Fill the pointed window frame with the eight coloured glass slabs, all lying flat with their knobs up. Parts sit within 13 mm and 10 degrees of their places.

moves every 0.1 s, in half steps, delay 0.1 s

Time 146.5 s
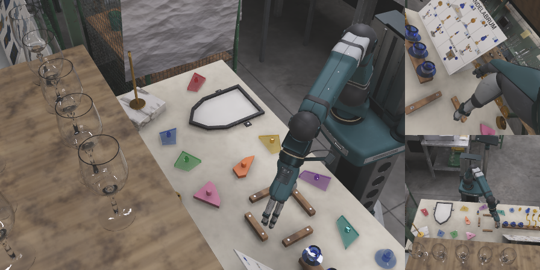C546 R547745415500600500444500417096t515488623i521606624m504606625e609681514

hold
R500498500
R500494500e500494500
R500486500e500486500
R500480502e500478500
R500474502e500472500
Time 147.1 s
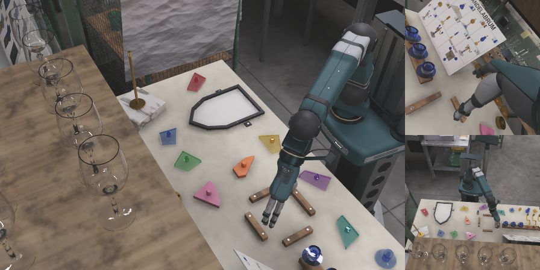C546 R547743415500600500444500417096t515488623i521606624m504606625e609679514

R500466500e500466500
R500460500e500460500
R500454500e500456500
R500448500e500454500
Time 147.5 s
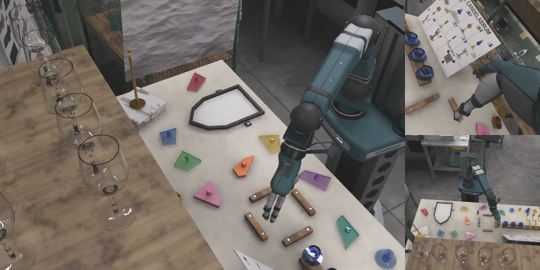C546 R547736415500600500444500417096t515488623i521606624m504606625e609671514

R500446500e500454500
R500448500e500454500
R500452500e500456500
R500456500e500456500
